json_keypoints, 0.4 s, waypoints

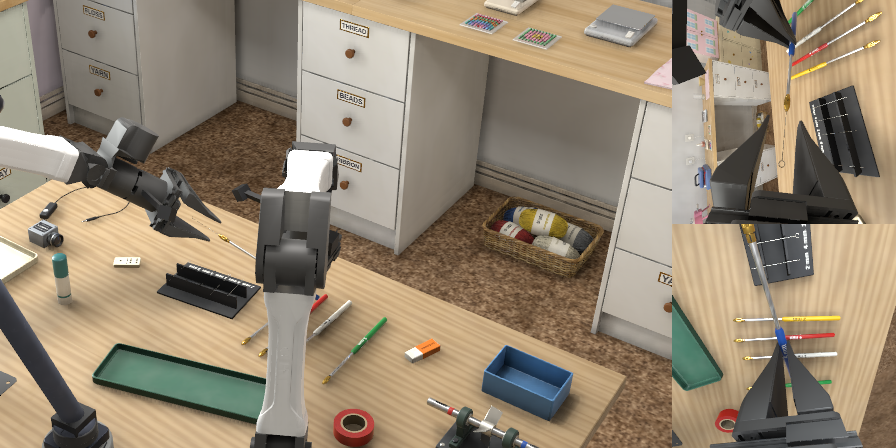R 427 -82 915, 7 13 -99, 99 6 8, 8. L 417 46 957, 55 -61 -58, -51 31 -81, 34. Camera -815 -812 1978, 74 37 -56, 47 -88 3
{"right": {"points": [418.9, -98.0, 1033.7, 413.5, -83.1, 914.0, 441.0, -81.4, 916.1]}, "left": {"points": [351.7, 119.5, 1026.3, 403.6, 54.7, 935.5, 430.9, 38.1, 979.0]}}

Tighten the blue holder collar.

{"right": {"points": [418.9, -98.0, 1033.7, 417.3, -82.9, 914.3, 437.2, -81.6, 915.8]}, "left": {"points": [400.2, 145.6, 1009.5, 405.7, 51.3, 930.7, 437.6, 35.0, 971.0]}}
